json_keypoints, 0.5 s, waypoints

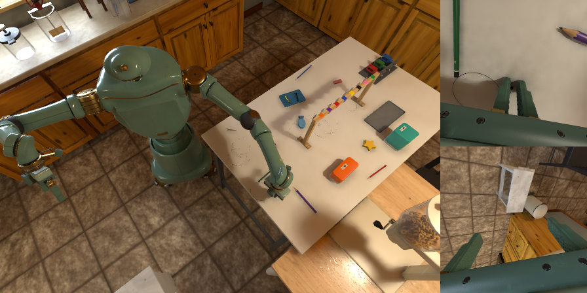R 511 -362 310, 48 -1 -87, 61 73 33, 110. L 623 479 14, 1 -1 -100, 88 48 0, 13. Base. Camera 923 227 1153, -47 5 -88, 22 97 -6
{"right": {"points": [452.8, -361.0, 414.9, 471.6, -409.5, 288.7, 550.3, -315.1, 331.1]}, "left": {"points": [622.3, 480.0, 134.2, 637.5, 486.7, 14.3, 608.9, 471.0, 14.2]}, "base": [0.0, 0.0, 0.000]}

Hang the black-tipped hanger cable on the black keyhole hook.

{"right": {"points": [452.1, -361.0, 414.4, 471.8, -409.6, 288.4, 549.6, -314.6, 331.0]}, "left": {"points": [628.0, 457.9, 149.2, 642.9, 465.0, 29.3, 614.3, 449.3, 29.2]}, "base": [0.0, -0.1, 0.000]}
